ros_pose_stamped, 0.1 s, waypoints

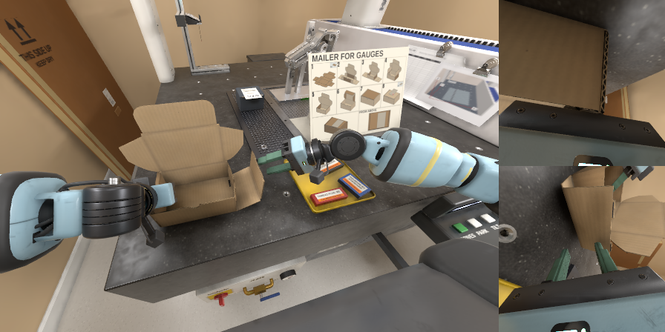R 526 -154 49, 34 80 -50, 0 53 85, 48. L 526 146 19, 67 0 -74, 1 100 1, 9. Base. Head -14 46. Camera 208 -20 398, 68 -17 -72, -25 -97 0
right_pose: {position: {x: 0.5257, y: -0.1540, z: 0.0485}, orientation: {x: 0.086, y: 0.861, z: 0.477, w: 0.152}}
right_gripper: {position: 0.0475}
left_pose: {position: {x: 0.5256, y: 0.1464, z: 0.0186}, orientation: {x: 0.005, y: 0.933, z: 0.002, w: 0.361}}
left_gripper: {position: 0.0093}
base: {forward: 0.0000, left: 0.0000, turn_left: 0.000}
head: {pan: -0.251, tilt: 0.799}

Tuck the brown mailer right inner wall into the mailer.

right_pose: {position: {x: 0.5273, y: -0.1037, z: 0.0360}, orientation: {x: 0.090, y: 0.855, z: 0.488, w: 0.149}}
left_pose: {position: {x: 0.5260, y: 0.1468, z: 0.0152}, orientation: {x: 0.006, y: 0.931, z: -0.001, w: 0.365}}
left_gripper: {position: 0.0079}
base: {forward: 0.0000, left: -0.0001, turn_left: 0.000}
head: {pan: -0.254, tilt: 0.797}
